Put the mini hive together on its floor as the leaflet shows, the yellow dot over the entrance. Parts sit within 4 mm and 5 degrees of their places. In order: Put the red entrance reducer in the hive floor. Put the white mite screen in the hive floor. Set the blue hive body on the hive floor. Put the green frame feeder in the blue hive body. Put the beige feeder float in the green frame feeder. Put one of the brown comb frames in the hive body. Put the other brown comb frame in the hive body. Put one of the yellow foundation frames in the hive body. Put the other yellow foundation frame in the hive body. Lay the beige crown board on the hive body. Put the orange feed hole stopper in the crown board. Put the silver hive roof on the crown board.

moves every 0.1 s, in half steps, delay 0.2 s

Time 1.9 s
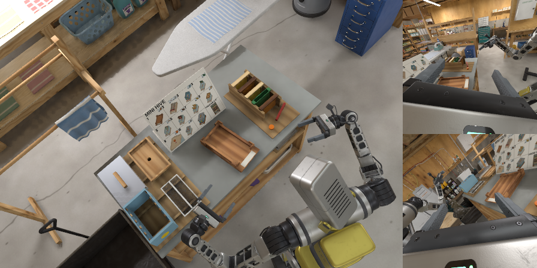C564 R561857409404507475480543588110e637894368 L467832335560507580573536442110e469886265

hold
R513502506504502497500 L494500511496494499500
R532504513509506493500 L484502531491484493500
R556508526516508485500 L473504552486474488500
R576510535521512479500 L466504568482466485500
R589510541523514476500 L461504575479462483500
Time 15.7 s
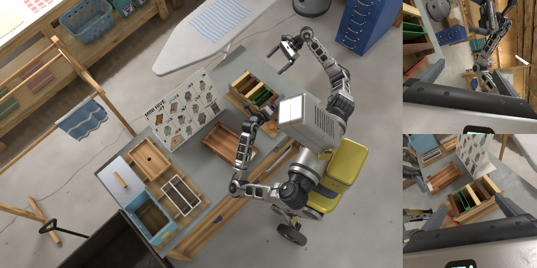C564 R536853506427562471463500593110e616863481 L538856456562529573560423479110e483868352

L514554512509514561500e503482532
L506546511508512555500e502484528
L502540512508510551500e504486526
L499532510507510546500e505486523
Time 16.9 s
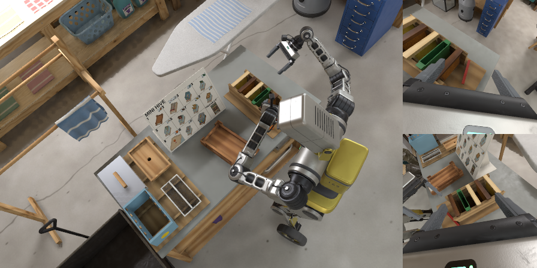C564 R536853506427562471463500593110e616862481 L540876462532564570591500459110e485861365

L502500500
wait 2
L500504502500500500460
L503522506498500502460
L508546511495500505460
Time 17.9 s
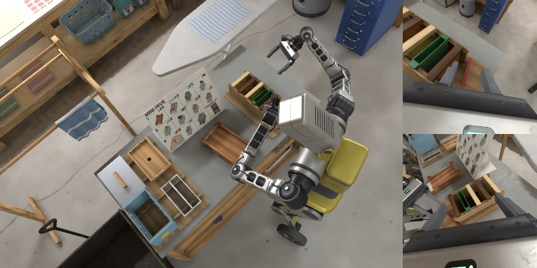C564 R536853506427562471463500593110e616862481 L542891465528570566591502459028e490864368

L508554511493500507500
L505536507
L503518504
hold
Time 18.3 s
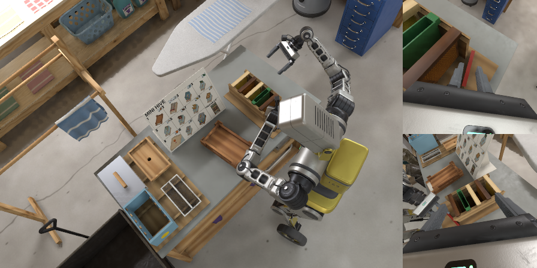C564 R536853506427562471463500593110e616862481 L544902468525574563591505458028e495867371

L500500500
hold
hold
L503518508498500502500
L506536513
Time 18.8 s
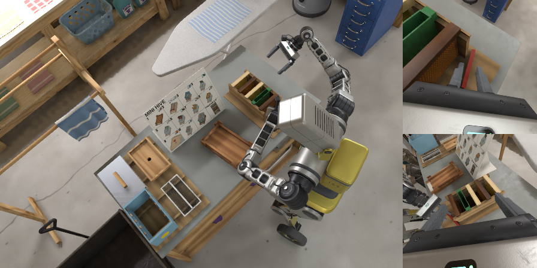C564 R536853506427562471463500593110e616862481 L544904468525574563591505458028e495867371

L506540513
L503534508
L503530504
L500526502
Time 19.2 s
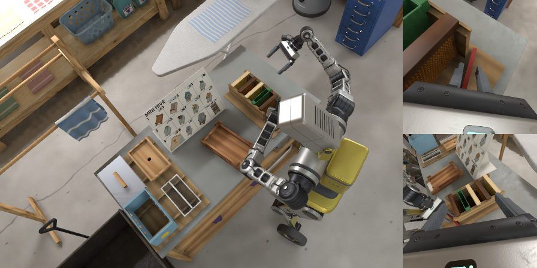C564 R536853506427562471463500593110e616862481 L545912470524575562591505458028e499869372

L498516500
hold
hold
L502500500500500500471
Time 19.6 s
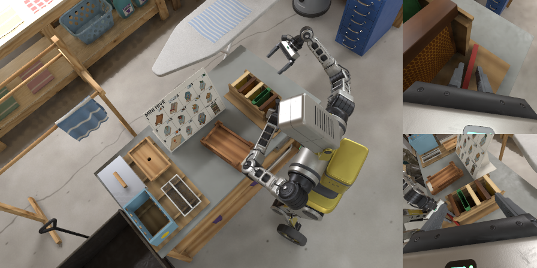C564 R536853506427562471463500593110e616862481 L545915471524575562591506458028e500870372

hold
hold
hold
hold
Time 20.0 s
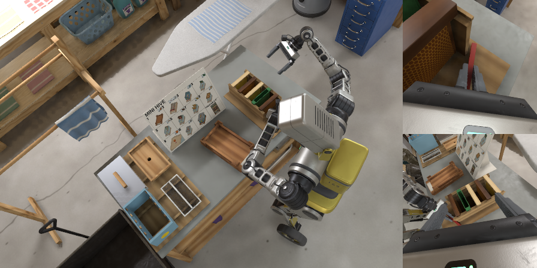C564 R536853506427562471463500593110e616862481 L545915471524575562591506458011e500870372

hold
L498474498
L497448494
L492428473500502500500
L486424447500504500500
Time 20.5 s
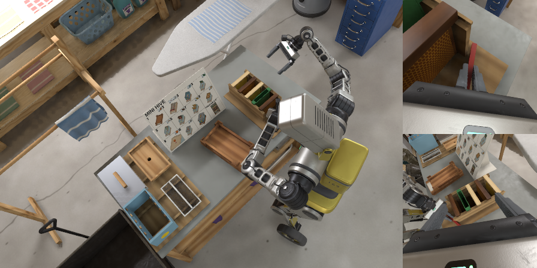C564 R536853506427562471463500593110e616862481 L545908469524574562591506458011e498868372

L477436425500506498500
L468454410498508498500
L460472405498510498500
L453484404498510498500
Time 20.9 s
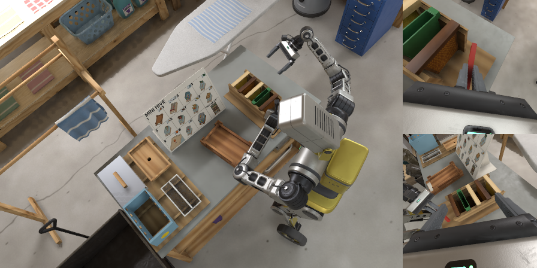C564 R536853506427562471463500593110e616862481 L540896455527574561589505455011e486866362

L447494405498512498500
L440500408498512498500
L431506413498510498500
L425512420499510496500e468466394
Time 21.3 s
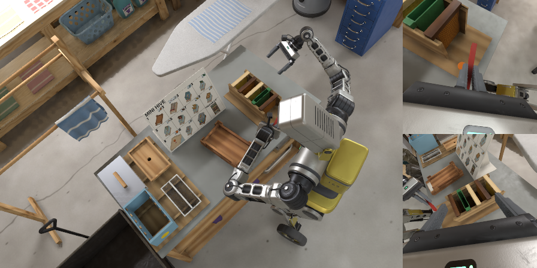C564 R536853506427562471463500593110e616863481 L529894435532575558585504448011e475863341

L420516427500512498500
L415518434498512498500
L410520441498510498500
L408520449498508498500
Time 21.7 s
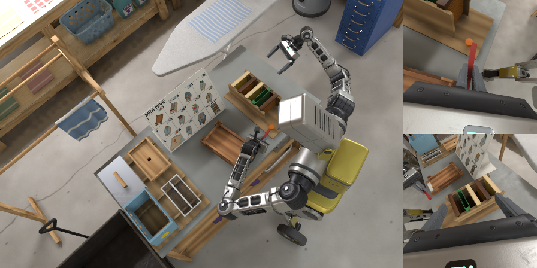C564 R536853506427562471463500593110e616862481 L510898417539575554580501440011e470856320

L413520458500508498500
L425520469500508498500
L442516478498506500500
L462510487498504500500
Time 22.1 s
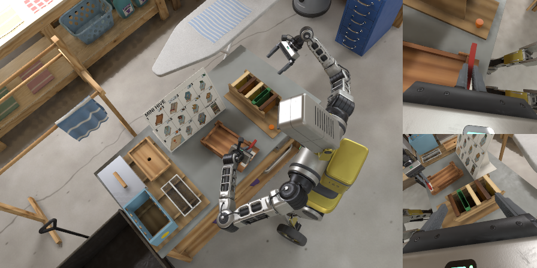C564 R536853506427562471463500593110e616862481 L492902409543574551577500436011e471852309

L481506495
hold
L500500500
hold
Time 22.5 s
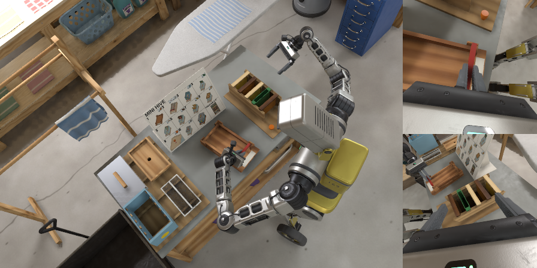C564 R536853506427562471463500593110e616862481 L489903408543575550576500435011e471852309

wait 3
L500512500
L500522498500502502500
L500526498
L500522500
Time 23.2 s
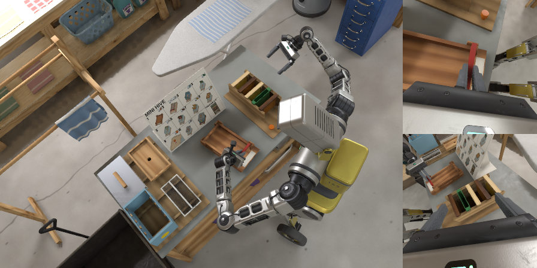C564 R536853506427562471463500593110e616862481 L489905408543575550576500435011e471853309

L500520500
L500520500
L500518500
L500516500
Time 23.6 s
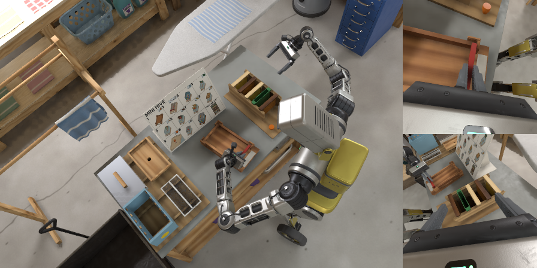C564 R536853506427562471463500593110e616862481 L489909407543575550576500434011e472855309

L500510500
hold
hold
L500500500500500500510
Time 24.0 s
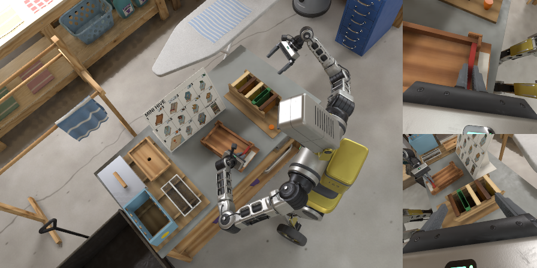C564 R536853506427562471463500593110e616862481 L489912408543575550576500434011e472856310

L500500500500500500507
hold
hold
hold
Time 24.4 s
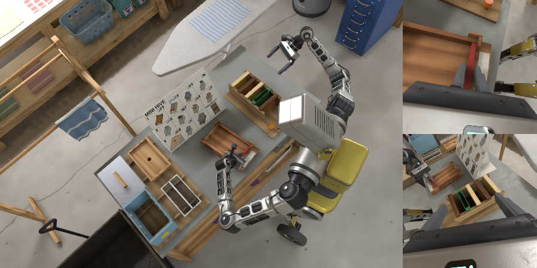C564 R536853506427562471463500593110e616862481 L489912408543575550576500435018e472856310

hold
L500476500
L493450497500496500517
L467442483500484500500
L440448466500472500500
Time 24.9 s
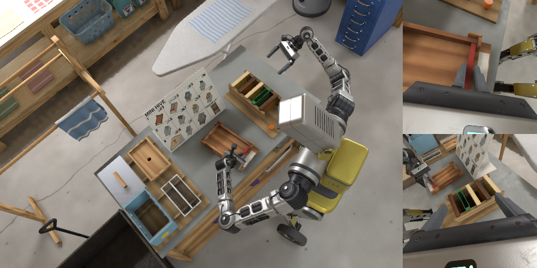C564 R536853506427562471463500593110e616862481 L489908408543575550576500435018e472853309

L418462453498460500500
L404474450498454500500
L399486446498452500500
L397494445498452500500
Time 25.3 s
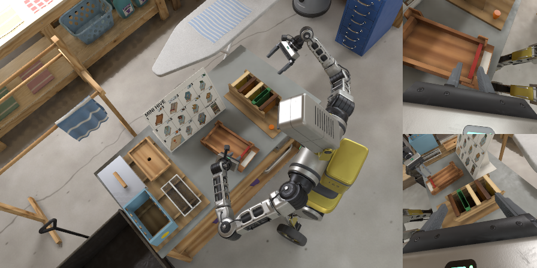C564 R536853506427562471463500593110e616862481 L472898398527576559591500458035e473846296

L398498442498452500500
L398500440498452500500
L398502440498450500500e514476470
L398504440498450500500e509478478
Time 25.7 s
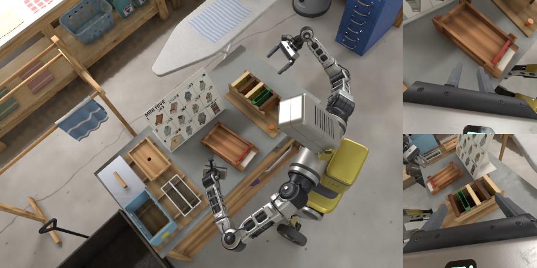C564 R536853506427562471463500593110e616862481 L453897388507577564599500489035e477841286

L398506440498452500500
L398508438498452500500
L398508438498450500500
L400508438496452501500
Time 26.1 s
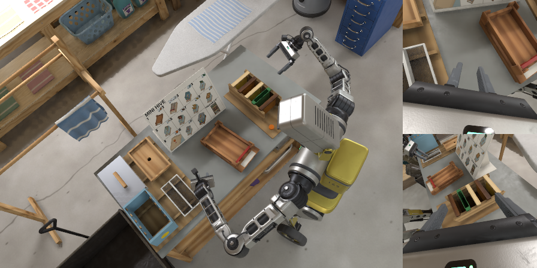C564 R536853506427562471463500593110e616863481 L431898374484577561597500525035e479838283

L409508443498456500500
L422508451498462500500
L442508462498472500500
L462504477500480500500
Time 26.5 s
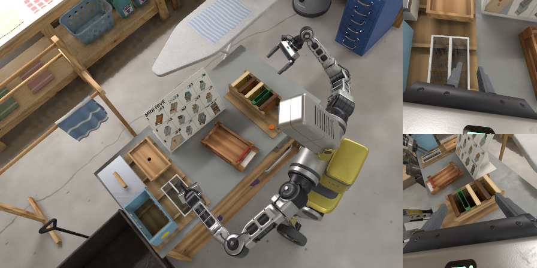C564 R536853506427562471463500593110e616863481 L410900362465578551583500556035e478838284

L482502488500490500500
hold
hold
hold
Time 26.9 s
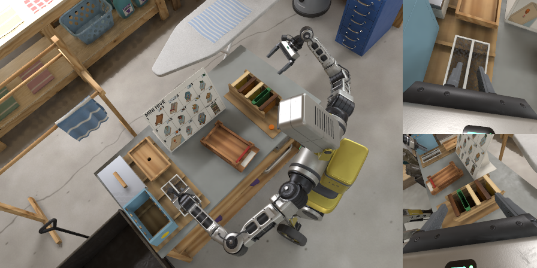C564 R536853506427562471463500593110e616863481 L403901357460579547575500566035e478839285

hold
L495518507
L490536514
L490542514
L493536509
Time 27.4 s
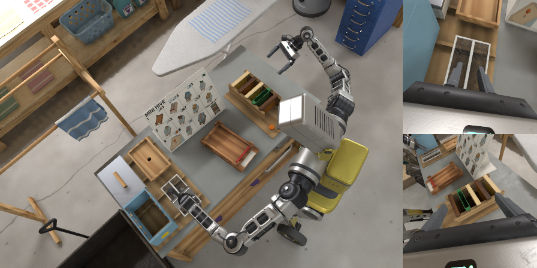C564 R536853506427562471463500593110e616863481 L403903358460579547575500566035e477841287

L496532503498500500500
L498526500
L500514500
hold
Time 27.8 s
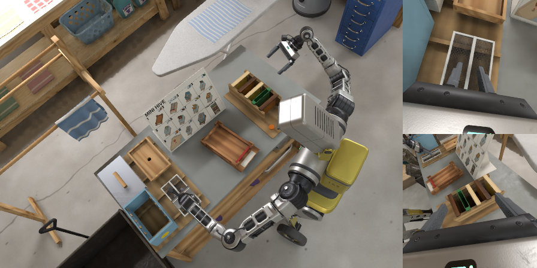C564 R536853506427562471463500593110e616863481 L401911360460579546575500566035e476844290

hold
L500502500500500500465
hold
L500500500
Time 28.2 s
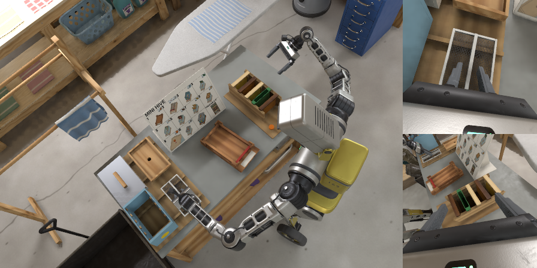C564 R536853506427562471463500593110e616863481 L401912360460579546575500566027e476844291

hold
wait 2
L503476504
L510454511
L529446532500498500500
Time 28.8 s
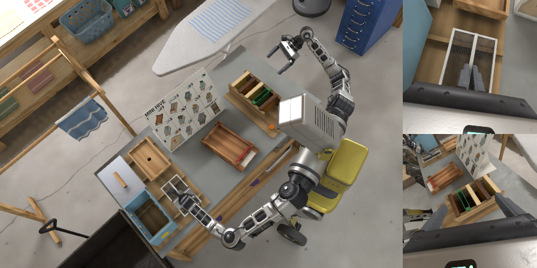C564 R536853506427562471463500593110e616863481 L402911360460579546575500566007e476844290

L553454555500496500500
L565466571500496500500
L572476576500496498500e492498513
L575486580502496498500e487506524
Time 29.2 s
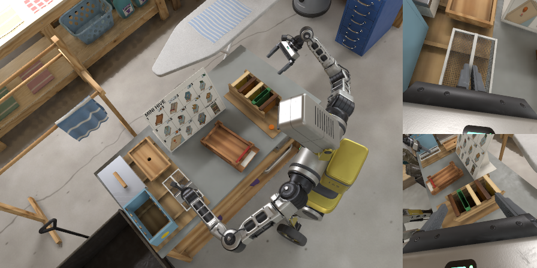C564 R536853506427562471463500593110e616863481 L409901368458579545574501567007e476841289

L575492580502494500500e487514532
L575496580500494500500
L575496580500496500500
L575500580500496498500
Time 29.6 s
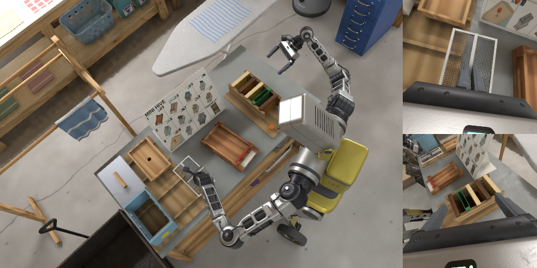C564 R536853506427562471463500593110e616862481 L425898385457579544572500570007e473843296

L575502580500496498500
L575502580500496500500
L576504578500494500500e493532576
L576506578502494500500e496528583
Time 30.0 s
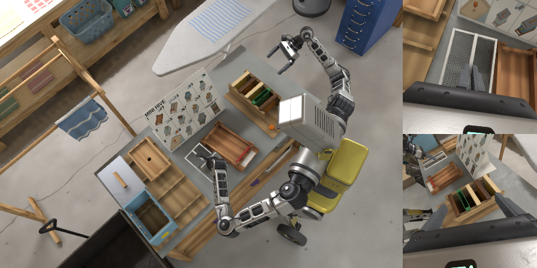C564 R536853506427562471463500593110e616862481 L441898403456579542569500572007e470851309

L572506578502496500500
L565506571500496500500
L560506562
L543504546500498500500
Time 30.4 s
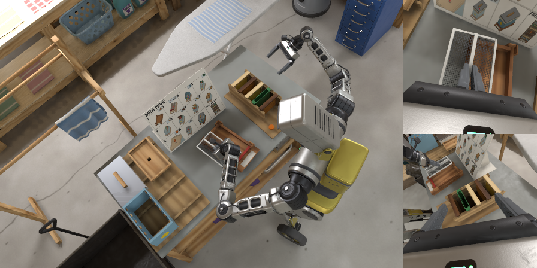C564 R536853506427562471463500593110e616862481 L457900419455579541567499575007e471857328

L529504530
L514502514
hold
hold
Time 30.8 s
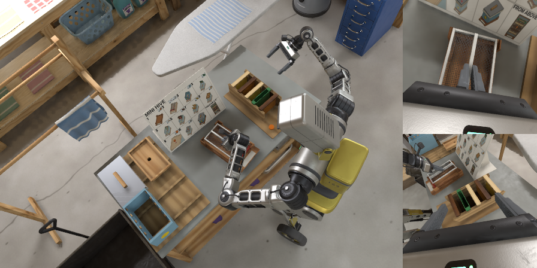C564 R536853506427562471463500593110e616862481 L465901428454579540565500576007e473860336

hold
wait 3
L500514500
L498528500498498500500
L500532500
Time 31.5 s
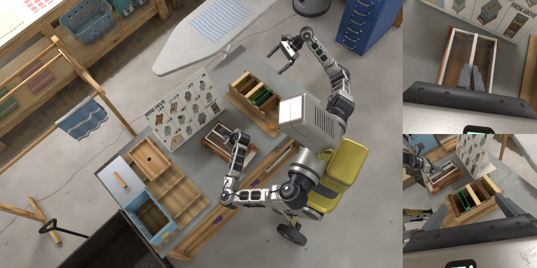C564 R536853506427562471463500593110e616862481 L465901428454579540565500576007e473860336

L500526500
L500524498
L500524498
L500524500
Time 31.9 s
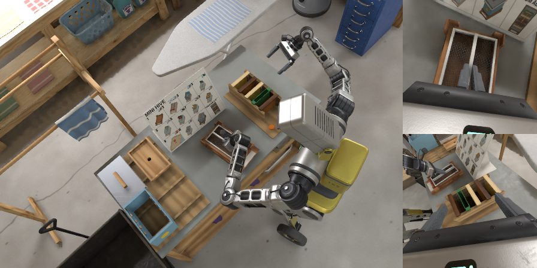C564 R536853506427562471463500593110e616862481 L465908428454579539565500576007e474862336

L500522500
L500512500
hold
hold
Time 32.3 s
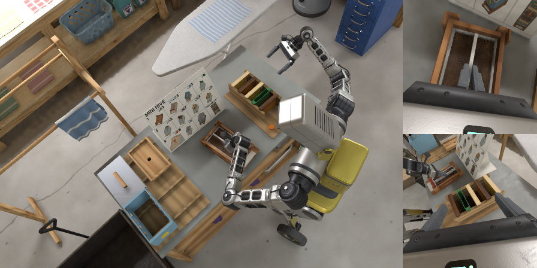C564 R536853506427562471463500593110e616862481 L465912428453579539565500576007e475864336

L500500500500500500513
hold
hold
hold
hold
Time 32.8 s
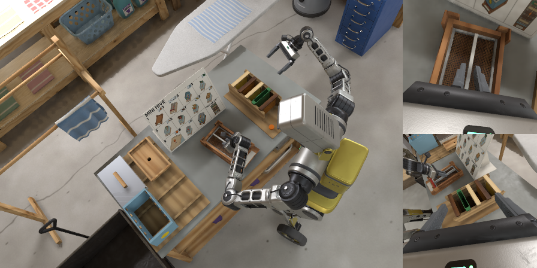C564 R536853506427562471463500593110e616862481 L465912428453579539565500576020e475864336

hold
L500476498
L495452495
L476440477500502502500
L459440456502502502516e474460447
L442448436502502502500
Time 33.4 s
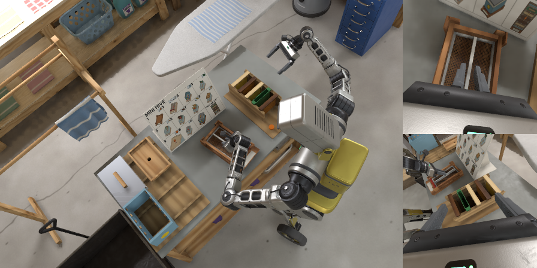C564 R536853506427562471463500593110e616862481 L464905427453579540565500576020e473861334

L435458429502504502500
L430466425502504502500
L428470424502504502500
L428472422
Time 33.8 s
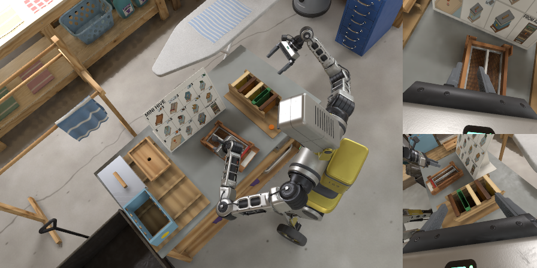C564 R536853506427562471463500593110e616862481 L452895413453578542567500574036e469852316

L430474423502504502500
L428476424503504504500
L428480422503504504500e516458433
L427482420
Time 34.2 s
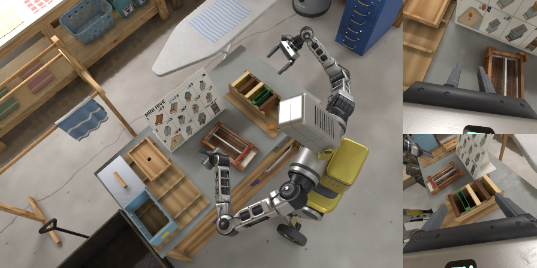C564 R536853506427562471463500593110e616862481 L435888395453576545569500572036e472844299

L427480420502502502500
L428480422503504504500
L428482422503504504500
L426484422502504502500
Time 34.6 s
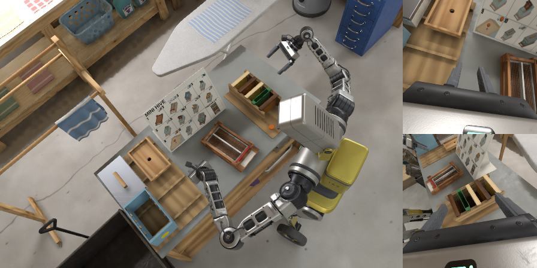C564 R536853506427562471463500593110e616862481 L421885380453575547571500571036e476837287

L426484422502504502500
L427484420503504504500
L427484420
L428486422500504502500
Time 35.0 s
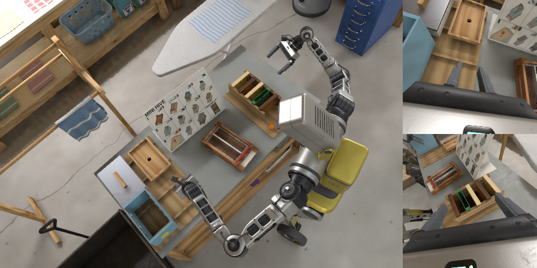C564 R536853506427562471463500593110e616862481 L405881363453573550573500569036e479833281

L430488425502504502500
L435488431503504504500
L444490437
L459494456500502502500
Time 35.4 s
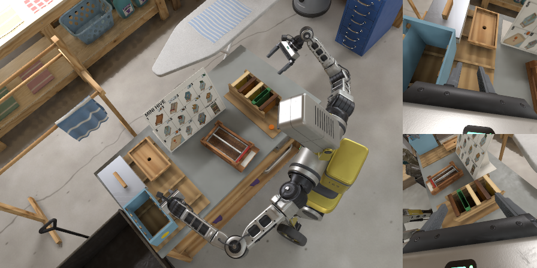C564 R536853506427562471463500593110e616862481 L390878346453571552574499567036e478834283

L474496472
L486498486
hold
hold
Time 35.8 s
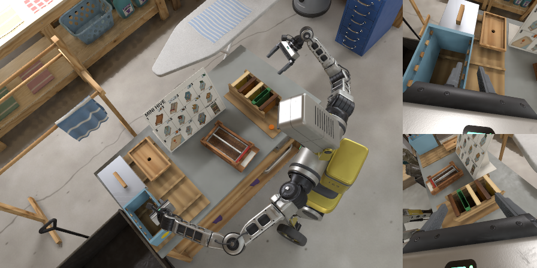C564 R536853506427562471463500593110e616862481 L382877337453571554575500566036e476835286

hold
hold
L495516505
L490534512500502500500
L490540514
